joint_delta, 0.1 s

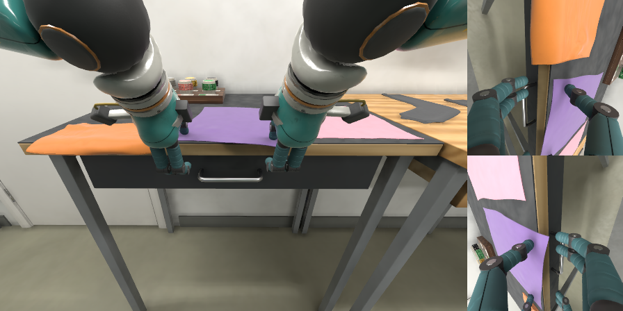R joints 95 51 -85 129 -149 89 104, 490 -76 796, 65 3 -76, -76 -1 -65, 34, tips 0 -26 145, 12 24 146, -12 25 147. L joints 94 54 -85 128 -149 86 103, 505 99 789, 65 0 -76, 76 1 65, 58, tips 0 40 146, 12 -35 146, -12 -35 147. Torso joints 392. Base. Head 0 29. Camera 187 0 944, 88 0 -48, 0 -100 0

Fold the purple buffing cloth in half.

R498499498499505497499485t500512497i500500500m500500499 L497499499507503504502486t500492499i500500500m500500499 B500500500 E500500
